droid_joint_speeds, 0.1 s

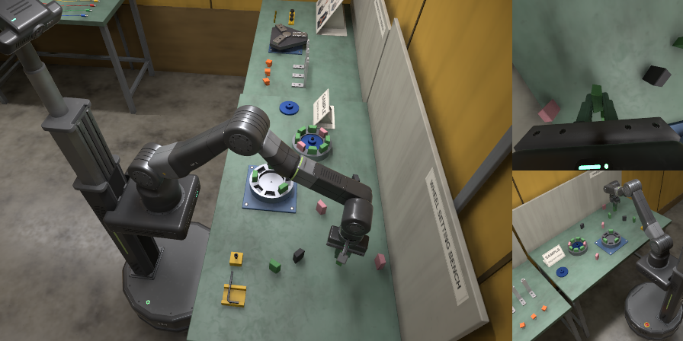R joints 10 59 49 0 71 92, 710 -184 937, 0 0 -100, -98 21 0, 17. Torso joints 478. Base. Camera 508 -704 1949, -8 63 -77, 99 13 0

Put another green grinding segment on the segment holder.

[-0.29, -0.50, 0.69, 0.00, -0.20, 0.09, 1.00, 0.000, 0.000, 0.000, 0.00]
